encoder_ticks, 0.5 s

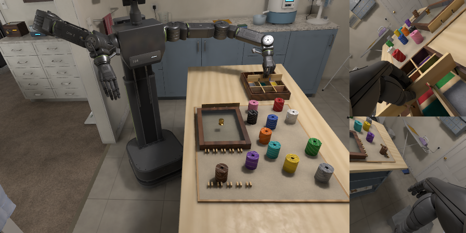R joints -23 128 28 118 91 -49 55, 503 -265 270, 0 0 -100, 100 0 0, 81, tips 13 -10 103, 18 89 104, 3 90 105, -11 90 102, -24 88 86. L joints 74 78 -89 44 140 -64 -78, 466 626 85, 6 -5 -100, -87 49 -8, 1, tips 13 -32 104, 20 -46 106, 6 -45 106, -9 -35 48, -18 -35 43. Torso joints 733. Base. Camera 1374 -367 723, -75 31 -59, 43 90 -7
1790,3507,2365,3387,3080,1490,2678,81,13,-10,103,18,89,104,3,90,105,-11,90,102,-24,88,86,2896,2940,1035,2554,3640,1317,1161,1,13,-32,104,20,-46,106,6,-45,106,-9,-35,48,-18,-35,43,733,0,0,2048

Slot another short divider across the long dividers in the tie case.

1790,3508,2366,3387,3081,1491,2678,81,13,-10,103,18,89,104,3,90,105,-11,90,102,-24,88,86,2885,2935,1036,2547,3648,1320,1152,0,14,-42,101,19,-40,104,5,-38,103,-9,-36,47,-18,-35,43,733,0,0,2048
